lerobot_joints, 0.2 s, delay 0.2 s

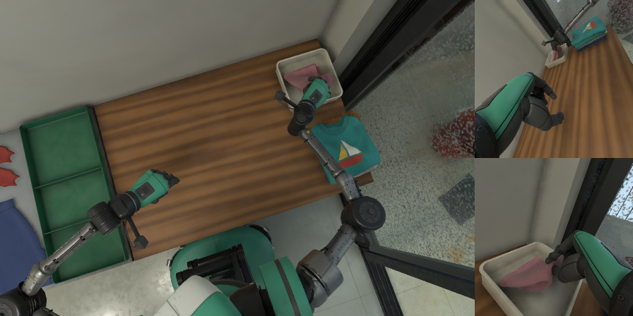R joints 62 67 -64 85 6 -62 115, 645 -547 97, 55 -24 -80, 30 -84 46, 0, tips 5 40 122, 23 49 125, 6 45 63, -10 43 56, -22 42 51. L joints 88 54 -68 126 88 -53 5, 431 8 221, 9 -23 -97, -39 89 -24, 17, tips 15 -24 124, 15 -70 125, 6 -43 74, -10 -40 66, -21 -39 60. Torso joints 203. Base. Camera 301 -155 1164, 16 -5 -99, -32 -95 0
{"right_j1.pos": 62.2, "right_j2.pos": 67.2, "right_j3.pos": -63.6, "right_j4.pos": 85.1, "right_j5.pos": 5.6, "right_j6.pos": -62.1, "right_j7.pos": 115.3, "right_grip.pos": 0, "right_thumb_x.pos": 5.5, "right_thumb_y.pos": 39.7, "right_thumb_z.pos": 122.5, "right_index_x.pos": 23.0, "right_index_y.pos": 49.1, "right_index_z.pos": 125.3, "right_middle_x.pos": 6.4, "right_middle_y.pos": 45.1, "right_middle_z.pos": 62.5, "right_ring_x.pos": -10.1, "right_ring_y.pos": 42.6, "right_ring_z.pos": 56.0, "right_little_x.pos": -21.8, "right_little_y.pos": 41.7, "right_little_z.pos": 50.8, "left_j1.pos": 87.8, "left_j2.pos": 54.0, "left_j3.pos": -68.4, "left_j4.pos": 125.6, "left_j5.pos": 87.8, "left_j6.pos": -52.7, "left_j7.pos": 4.8, "left_grip.pos": 18, "left_thumb_x.pos": 14.8, "left_thumb_y.pos": -24.2, "left_thumb_z.pos": 124.1, "left_index_x.pos": 15.3, "left_index_y.pos": -70.0, "left_index_z.pos": 125.1, "left_middle_x.pos": 6.1, "left_middle_y.pos": -43.4, "left_middle_z.pos": 73.9, "left_ring_x.pos": -9.6, "left_ring_y.pos": -40.3, "left_ring_z.pos": 65.7, "left_little_x.pos": -21.2, "left_little_y.pos": -39.4, "left_little_z.pos": 59.8, "t1.pos": 203.0, "forward.pos": 0.0, "left.pos": 0.0, "turn_left.pos": 0.0}

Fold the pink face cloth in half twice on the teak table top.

{"right_j1.pos": 64.1, "right_j2.pos": 67.2, "right_j3.pos": -66.5, "right_j4.pos": 85.1, "right_j5.pos": 9.8, "right_j6.pos": -63.5, "right_j7.pos": 112.9, "right_grip.pos": 0, "right_thumb_x.pos": 16.6, "right_thumb_y.pos": 51.1, "right_thumb_z.pos": 119.7, "right_index_x.pos": 19.7, "right_index_y.pos": 36.7, "right_index_z.pos": 118.8, "right_middle_x.pos": 6.4, "right_middle_y.pos": 45.2, "right_middle_z.pos": 62.4, "right_ring_x.pos": -10.5, "right_ring_y.pos": 42.1, "right_ring_z.pos": 56.6, "right_little_x.pos": -21.1, "right_little_y.pos": 40.9, "right_little_z.pos": 51.4, "left_j1.pos": 87.9, "left_j2.pos": 54.0, "left_j3.pos": -68.4, "left_j4.pos": 125.6, "left_j5.pos": 87.8, "left_j6.pos": -52.8, "left_j7.pos": 4.8, "left_grip.pos": 18, "left_thumb_x.pos": 14.8, "left_thumb_y.pos": -23.4, "left_thumb_z.pos": 124.1, "left_index_x.pos": 15.3, "left_index_y.pos": -69.4, "left_index_z.pos": 125.0, "left_middle_x.pos": 6.6, "left_middle_y.pos": -43.4, "left_middle_z.pos": 73.7, "left_ring_x.pos": -9.6, "left_ring_y.pos": -40.3, "left_ring_z.pos": 65.7, "left_little_x.pos": -21.0, "left_little_y.pos": -39.4, "left_little_z.pos": 60.0, "t1.pos": 202.7, "forward.pos": 0.0, "left.pos": 0.2, "turn_left.pos": 0.0}
